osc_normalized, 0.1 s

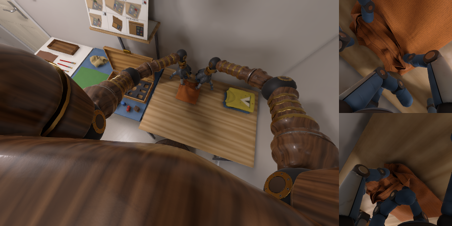R 774 -36 47, 4 21 -98, -100 1 -4, 50, tips 0 -33 179, 140 0 161, 0 37 179, 26 0 113. L 776 88 44, 3 -21 -98, -100 1 -4, 50, tips 0 38 179, -26 0 114, 0 -32 179, -141 0 161. Base. Head 18 69. Camera 93 18 932, 34 11 -93, 31 -95 0

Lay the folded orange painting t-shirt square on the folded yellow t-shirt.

[0.012, 0.001, -0.004, -0.006, -0.018, 0.000, 0.49, 0.000, 0.000, 0.000, 0.000, 0.000, 0.000, 0.000, 0.000, 0.000, 0.000, 0.000, 0.000, 0.012, -0.003, 0.000, 0.002, -0.007, 0.000, 0.49, 0.000, 0.000, 0.000, 0.000, 0.000, 0.000, 0.000, 0.000, 0.000, 0.000, 0.000, 0.000, 0.000, 0.000, 0.000, 0.000, 0.000]
